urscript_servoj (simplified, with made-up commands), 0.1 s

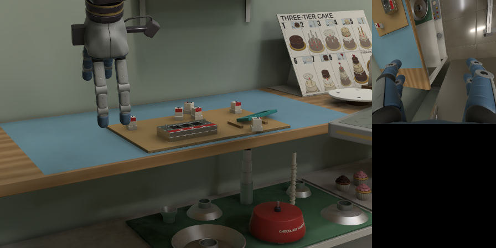R joints -60 40 91 -28 53 -76, 639 485 189, 32 -19 -93, -84 40 -37, 126, tips 18 -74 147, 18 74 147, -18 74 147, -18 -74 147. Torso joints 460. Base. Camera -111 1034 379, 68 -68 -26, -71 -71 -1
servoj([-1.0549, 0.6945, 1.5928, -0.4822, 0.9196, -1.3261])
rq_move(0)
set_thumb([0.018, -0.074, 0.147])
set_index([0.018, 0.074, 0.147])
set_middle([-0.018, 0.074, 0.147])
set_ring([-0.018, -0.074, 0.147])
set_torso([0.460])
set_base([0.000, 0.000, 0.0000])

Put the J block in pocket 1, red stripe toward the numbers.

servoj([-0.9639, 0.6488, 1.6707, -0.5608, 0.8682, -1.5095])
